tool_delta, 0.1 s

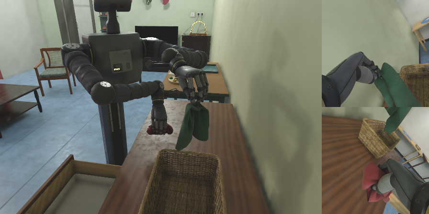R 8 543 866, 1 100 -3, 11 -3 -99, 18, tips 15 29 124, 21 62 125, 4 61 125, -12 56 122, -28 57 109. L 109 263 604, 24 82 -52, -35 57 74, 0, tips 15 -37 125, 22 -51 126, 4 -50 125, -13 -47 122, -28 -49 109. Base. Camera 1445, 0 43 90, 100 0 0

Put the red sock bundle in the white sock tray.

R500500500500500500497t500502500i500498500m500500501r500500500l500501500 L500500500t501483494i498511496m501503498r500499500l500500500 B501500487
